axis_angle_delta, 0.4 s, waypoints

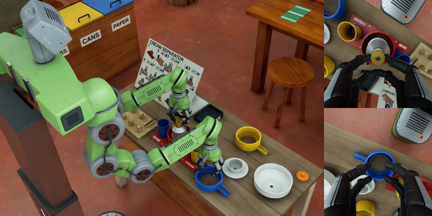R 454 -316 860, 0 0 -100, -39 92 0, 30, tips 19 -23 146, 18 23 147, -18 23 147, -18 -23 146. L 543 -47 912, 0 0 -100, -46 89 1, 24, tips 19 19 146, 18 -21 146, -18 -5 140, -18 5 140. Base. Camera -312 -1011 2174, 45 58 -68, 74 -66 -7

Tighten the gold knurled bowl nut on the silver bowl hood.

right position: 0.0 0.0 0.0; gripper: 3.0; index: 0.0 0.0 0.0; middle: 0.0 -0.1 -0.1; ring: 0.0 0.0 0.0
left position: -0.1 -1.6 0.0; rotation: -0.01 0.00 -1.00 54.9; gripper: 0.9; thumb: -0.1 -3.4 -1.9; index: 0.0 4.7 -2.9; middle: 0.0 2.8 -1.9; ring: 0.0 -2.8 -1.8
base: 0.0 0.0 0.0
